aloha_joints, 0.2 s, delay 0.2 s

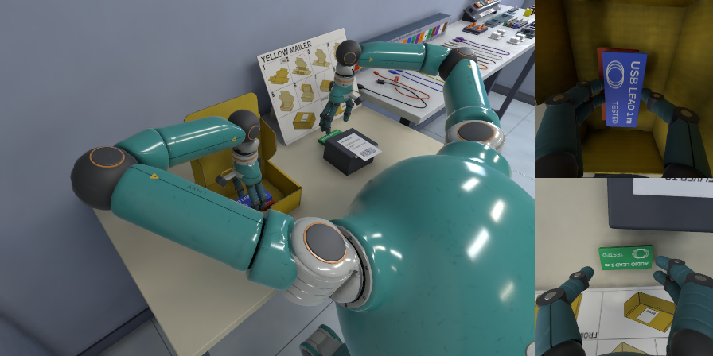R joints 112 83 -70 106 -80 92 136, 509 -278 868, 0 -1 -100, -7 100 -1, 86, tips 0 -52 146, 12 51 147, -12 51 147. L joints 131 72 -92 127 -78 77 82, 415 145 837, 0 0 -100, 100 3 0, 46, tips 0 31 146, 12 -32 147, -12 -32 147. Torso joints 334. Base. Camera -66 436 1444, 59 -43 -68, -59 -81 0
[2.281, 1.254, -1.606, 2.215, -1.366, 1.347, 1.437, 0.37, 0.000, 0.031, 0.146, 0.012, -0.032, 0.147, -0.012, -0.032, 0.147, 1.955, 1.450, -1.230, 1.853, -1.394, 1.608, 2.370, 0.68, 0.000, -0.052, 0.146, 0.012, 0.051, 0.147, -0.012, 0.051, 0.147, 0.334, 0.000, 0.000, 0.000]

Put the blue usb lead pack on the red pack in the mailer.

[2.369, 1.310, -1.518, 2.179, -1.159, 1.483, 1.370, 0.44, 0.000, 0.035, 0.146, 0.012, -0.036, 0.147, -0.012, -0.036, 0.147, 1.946, 1.441, -1.234, 1.854, -1.403, 1.597, 2.375, 0.93, 0.000, -0.067, 0.146, 0.012, 0.066, 0.147, -0.012, 0.067, 0.147, 0.334, 0.000, 0.000, 0.000]
